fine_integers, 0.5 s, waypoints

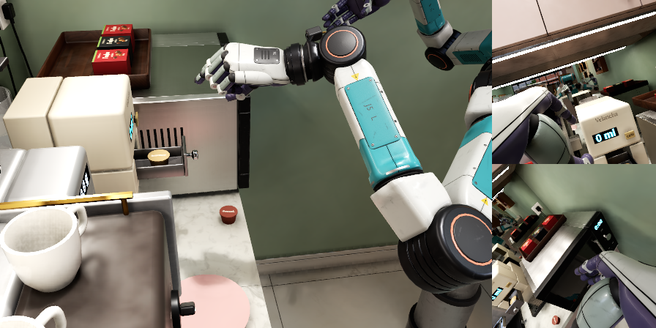R 449 -49 429, -2 94 -35, 93 -12 -36, 93, tips 15 -10 122, 21 103 119, 4 105 123, -13 105 119, -28 101 98. L 439 478 428, 68 11 -73, -51 -64 -57, 28, tips 15 -14 122, 16 -78 123, 6 -36 87, -9 -31 77, -18 -32 70. Camera -17 1026 749, 48 -67 -56, -81 -59 1
44885,-4854,42944,-16563,-11279,-7614,9310,1482,-971,12204,2128,10338,11907,393,10506,12291,-1256,10535,11947,-2838,10149,9843,43925,47787,42821,-23822,10382,-8655,2783,1536,-1432,12198,1550,-7838,12305,636,-3592,8670,-869,-3121,7749,-1829,-3228,7005

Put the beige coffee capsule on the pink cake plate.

44899,-4852,42941,-16559,-11283,-7622,9310,1481,-970,12204,2128,10337,11907,393,10506,12291,-1256,10535,11947,-2838,10148,9843,48249,48540,39370,-20419,14470,-3124,2998,1467,-1393,12243,1483,-8152,12291,635,-3614,8607,-864,-3124,7831,-1836,-3219,7079
